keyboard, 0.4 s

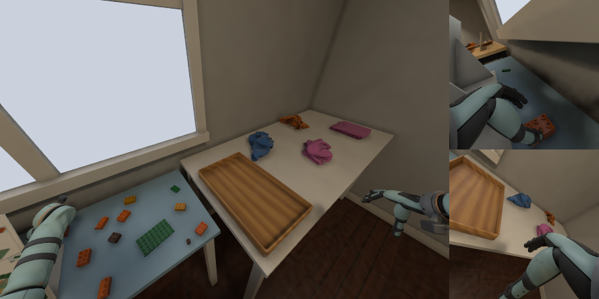R 435 391 236, 0 100 0, -2 0 100, 81, tips 13 -10 103, 18 89 104, 3 90 105. L -672 600 294, -27 87 42, 83 0 55, 52, tips 13 -7 105, 18 -72 106, 4 -72 105. Base. Head -1 28. Camera 649, 0 58 82, 100 0 0

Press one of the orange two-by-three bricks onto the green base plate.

L> f3 s5
